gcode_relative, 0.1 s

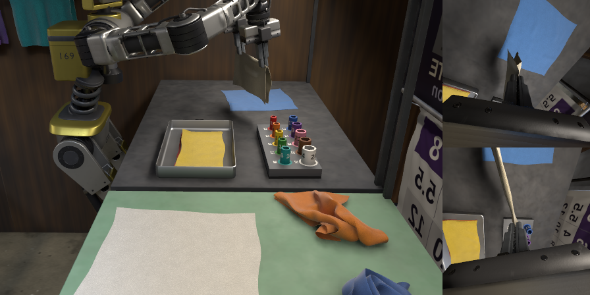R 532 -144 210, 17 6 -98, 94 28 18, 2. L 482 31 212, 17 6 -98, 94 28 18, 2. Base. Camera 322 -1394 507, 6 91 -42, 100 -6 1

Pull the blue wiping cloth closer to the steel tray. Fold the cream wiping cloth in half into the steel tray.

T1 G91 G1 X16.6 Y-2.9 Z0.2 A0.0 B-0.3 C1.8 S2.3
T2 G91 G1 X12.7 Y-4.5 Z0.1 A-0.4 B-0.7 C1.2 S2.7
